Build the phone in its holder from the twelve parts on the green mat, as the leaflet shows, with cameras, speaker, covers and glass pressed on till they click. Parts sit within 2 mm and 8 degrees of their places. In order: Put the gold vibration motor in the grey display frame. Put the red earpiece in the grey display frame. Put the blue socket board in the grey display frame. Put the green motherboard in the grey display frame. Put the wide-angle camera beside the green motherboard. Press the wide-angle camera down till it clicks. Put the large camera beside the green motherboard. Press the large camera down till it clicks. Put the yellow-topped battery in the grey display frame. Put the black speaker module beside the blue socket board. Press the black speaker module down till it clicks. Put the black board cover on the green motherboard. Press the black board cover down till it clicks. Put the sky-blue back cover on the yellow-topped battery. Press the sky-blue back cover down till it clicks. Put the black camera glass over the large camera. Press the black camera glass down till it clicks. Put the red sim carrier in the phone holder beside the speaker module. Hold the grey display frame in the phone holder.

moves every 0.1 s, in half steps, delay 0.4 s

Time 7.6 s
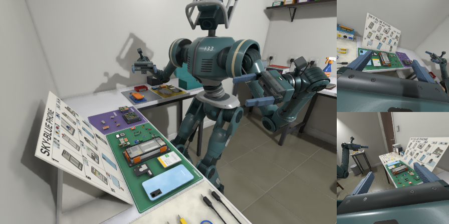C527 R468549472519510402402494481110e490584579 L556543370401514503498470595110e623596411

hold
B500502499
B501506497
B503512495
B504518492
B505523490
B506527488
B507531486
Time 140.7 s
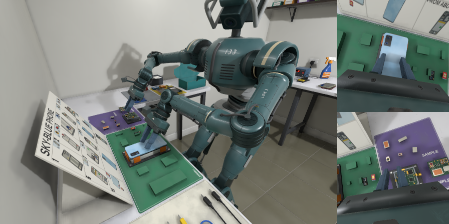C527 R442596445449582474454500589022e476542533 L473603380449581471449499586040e553562342

L500534500
L500526500
L500518500
L500510500
L500504500
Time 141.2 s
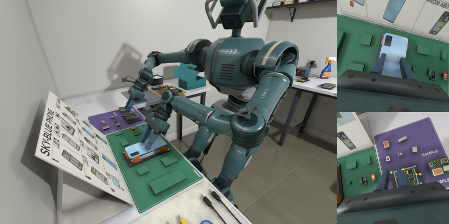C527 R442596445449582474454500589022e476542533 L473603380449580470449499586040e553562342

hold
hold
hold
hold
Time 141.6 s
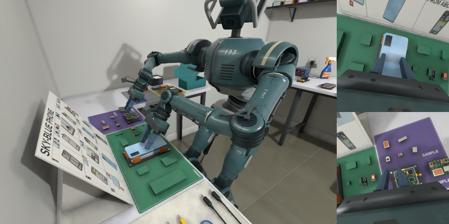C527 R442596445449582474454500589022e476542533 L473603380450581471449499586040e553562342

hold
L500498500
L500492500
L497488503500508500500
L496490507500518500500
L492494519500532500500
L486494531499544502500e506484487
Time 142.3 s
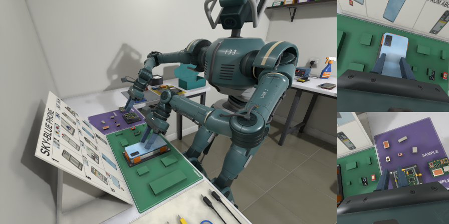C527 R442596445449582474454500589022e476542533 L473603380450582471449499586040e553561342

L484496541499550502500
L480496544500550500500
L479500548500550500500
L479500550500552500500
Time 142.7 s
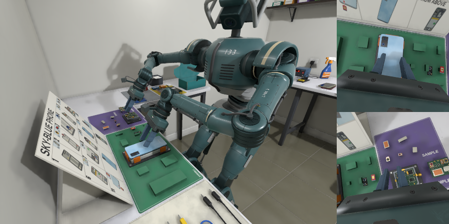C527 R442596445449582474454500589022e476542533 L472601382447582478461499592040e554560340

L480502552500552500500
L480502552500552500500
L481506551500552500500
L481508551502552501500
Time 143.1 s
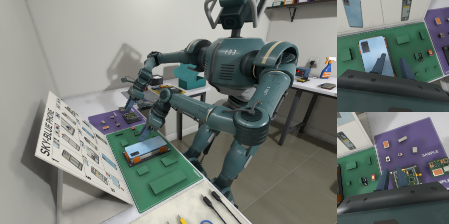C527 R442596445449582474454500589022e476542533 L468600391442581499498500600040e553557339

L481508549502552501500
L481510549500552500500
L484514545499550502500
L488516540499548502500
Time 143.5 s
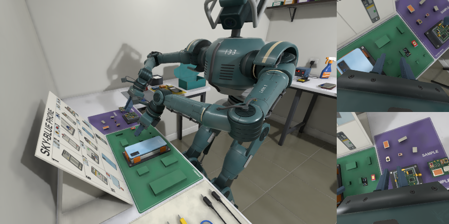C527 R442596445449582474454500589022e476542533 L463601403446582521536500593040e550555342

L491518531500542500500
L494518521500534500500
L497516510500524500500
L499512504500514500500
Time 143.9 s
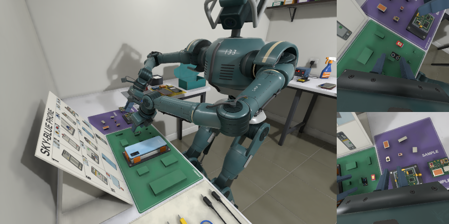C527 R442596445449582474454500589022e476542533 L459603413458581540568500573040e544556348

hold
L500502500
hold
hold
